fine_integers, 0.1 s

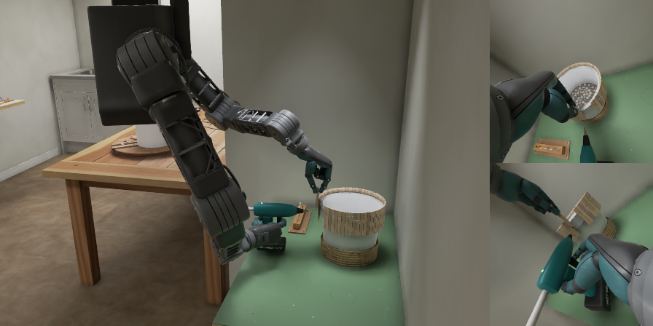R 341 82 115, 23 97 -8, 97 -23 -3, 34, tips 14 16 124, 14 84 126, 6 45 63, -10 43 56. L 481 46 224, 1 -2 -100, -100 -4 0, 0, tips 16 -38 123, 16 -54 125, 6 -45 62, -10 -43 55. Camera 137 -1215 735, 9 95 -31, 99 -10 -2
34129,8235,11539,-14523,-11143,-13153,3384,1425,1571,12423,1429,8439,12560,632,4471,6251,-999,4272,5566,48051,4602,22424,22639,-21646,259,0,1586,-3842,12328,1636,-5424,12451,648,-4477,6247,-1001,-4290,5538

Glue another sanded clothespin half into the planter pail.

34228,8203,11635,-14495,-11148,-13171,1855,1733,2672,12311,1573,7311,12531,630,4473,6242,-1050,4339,5604,48299,4629,20125,22210,-22188,500,0,1767,-4925,11933,1787,-4342,12031,642,-4473,6316,-999,-4294,5530
